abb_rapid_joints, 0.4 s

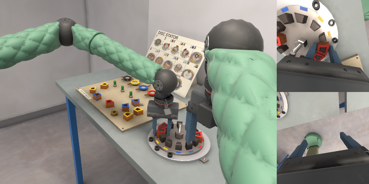R joints 108 76 -85 122 -75 106 -132, 586 -430 1124, 0 0 -100, 0 -100 0, 110. L joints 99 19 -104 95 97 -78 -61, 768 -74 892, 0 0 -100, -71 70 0, 41. Torso joints 586. Camera 245 -657 1437, 52 73 -44, 82 -57 2
T_ROB_R: MoveAbsJ [107.5,75.6,-84.9,121.5,-74.8,106.2,-131.8], vmax, fine, tool0;
T_ROB_R: g_MoveTo 110.0;
T_ROB_L: MoveAbsJ [98.9,19.5,-104.4,95.3,96.8,-77.8,-60.7], vmax, fine, tool0;
T_ROB_L: g_MoveTo 41.0;
Set_torso [585.5];

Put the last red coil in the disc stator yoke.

T_ROB_L: MoveAbsJ [99.4,19.6,-103.9,95.3,97.3,-78.5,-60.8], vmax, fine, tool0;
T_ROB_L: g_MoveTo 46.3;
